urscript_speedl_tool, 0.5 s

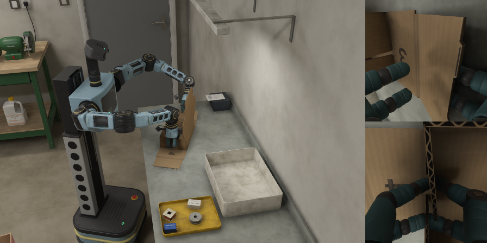R -81 1203 1646, 2 100 0, 19 -1 98, 0, tips 19 0 127, 19 14 130, -19 6 103, -19 -5 104. L -10 1205 1986, -14 72 -68, 15 70 70, 35, tips 19 26 110, 19 -25 110, -19 -25 109, -19 25 110. Base. Camera 1222, -1 53 85, 100 2 0

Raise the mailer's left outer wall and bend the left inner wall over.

speedl(in_tool([0.000, 0.001, 0.000, 0.00, 0.00, 0.00]), a=5) # right
rq_move(255) # right
set_thumb([0.000, 0.000, 0.000]) # right
set_index([0.000, 0.000, 0.000]) # right
set_middle([0.000, 0.000, 0.000]) # right
set_ring([0.000, 0.000, 0.000]) # right
speedl(in_tool([-0.001, -0.076, -0.028, 0.34, -0.01, 0.01]), a=5) # left
rq_move(176) # left
set_thumb([0.000, 0.000, 0.000]) # left
set_index([0.000, 0.000, 0.000]) # left
set_middle([0.000, 0.000, 0.000]) # left
set_ring([0.000, 0.000, 0.000]) # left
set_base([0.000, 0.000, 0.000])
